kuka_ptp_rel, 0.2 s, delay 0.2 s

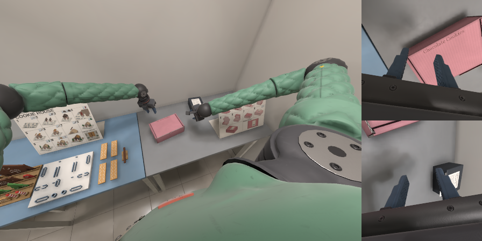R joints 80 75 -120 126 17 -51 -1, 626 -424 148, 61 -5 -79, 79 -5 62, 50. L joints 89 11 -115 85 91 -54 34, 783 -156 171, 4 -18 -98, -65 -75 11, 47. Torso joints 922. Base. Head -29 50. Camera 132 -44 826, 55 -31 -77, -49 -87 0

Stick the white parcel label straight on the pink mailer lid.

R: PTP_REL {A1 -2.93, A2 -2.41, A3 2.08, A4 -3.92, A5 -4.22, A6 -7.65, A7 9.74}
L: PTP_REL {A1 1.45, A2 -1.09, A3 -0.80, A4 1.63, A5 0.19, A6 -2.36, A7 14.04}
L: GRIP(37.8)
SET_torso({t1 -1.0})
SET_base({forward -0.2, left -0.1, turn_left -0.05})
